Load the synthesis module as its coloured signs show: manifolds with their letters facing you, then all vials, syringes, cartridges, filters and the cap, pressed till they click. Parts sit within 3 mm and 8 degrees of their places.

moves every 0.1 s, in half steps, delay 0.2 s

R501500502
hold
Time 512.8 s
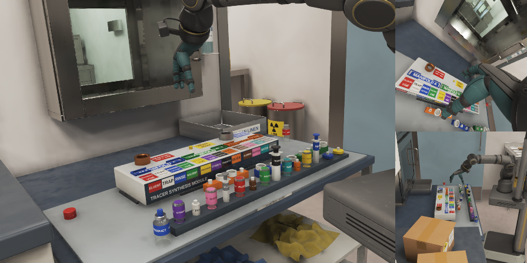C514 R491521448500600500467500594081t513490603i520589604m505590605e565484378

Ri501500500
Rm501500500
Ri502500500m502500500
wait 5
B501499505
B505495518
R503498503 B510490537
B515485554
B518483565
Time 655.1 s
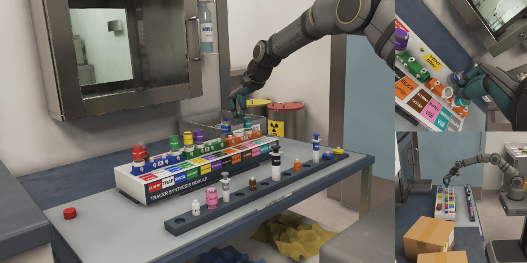C514 R526554501500600500438500579000t512534604i520540605m505541605e576488413

R471498405t500483500i501520501m500519500
R464500384i500517499
R462500376i499509499
R461500371
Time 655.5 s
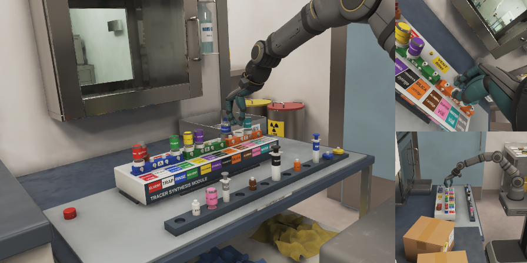C514 R523554492500600500438500579020t512523605i521554607m506557605e576482407

R461500371
R461500371
R461500374
R459498373
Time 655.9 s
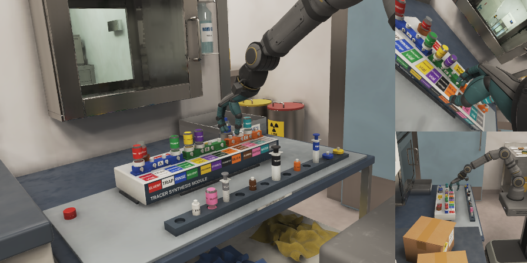C514 R517554470500600501438500579034t512516604i520563606m506563605e575472393

R459500373
R459508373497500500500
R462520376
R463542383
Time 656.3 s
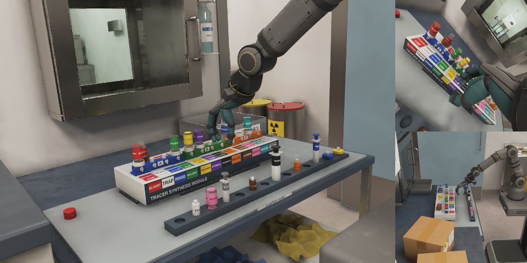C514 R510554448500600501438500579034t512516604i520563606m506563605e574467380

R466560393
R473566414
R480556438
R489536465
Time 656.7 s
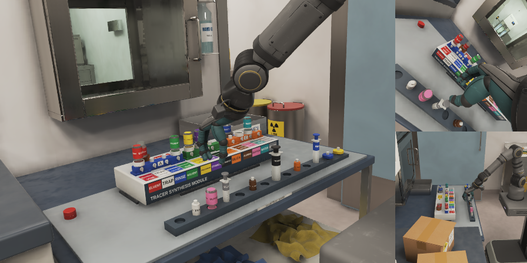C514 R504560427501600500438500579034t512516604i520563606m506563605e573466372

R496518485
hold
hold
hold
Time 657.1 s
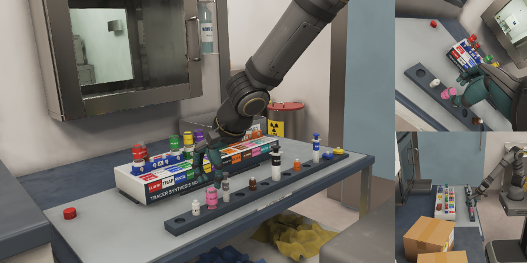C514 R501568419501600500438500579034t512516604i520563606m506563605e567467368

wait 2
R501518502
R503534500
R503544500
R503540500t500503500i500496500m500497500
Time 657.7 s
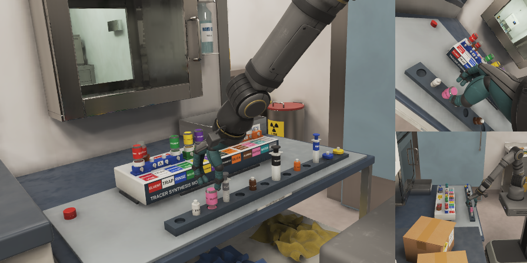C514 R502569419501600500438501579034t512516604i520563606m506563605e567468368

R501526502t500505500i500494500m500495500
R501514502t500505500i500494500m500495500
Rt500504500i500494500m500495500
Rt500504500i500494500m500495500
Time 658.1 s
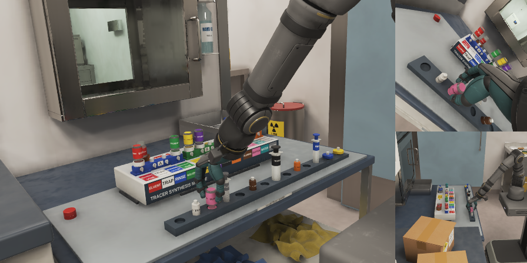C514 R502576419501600500438501579027t513519604i520558606m506559605e559471364

Rt500504500i500493500m500495500
Rt500499500i500498499m500499500
Rt500506498i500496498m500497498
Rt501513496i499494497m500495497
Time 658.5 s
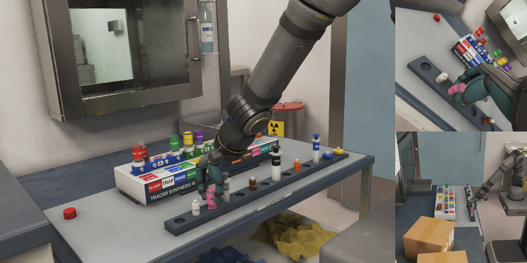C514 R502576419500600500438500579019t513522605i520553606m506555606e558471363

Rt502517495i499492498m499493497
hold
hold
R501484502
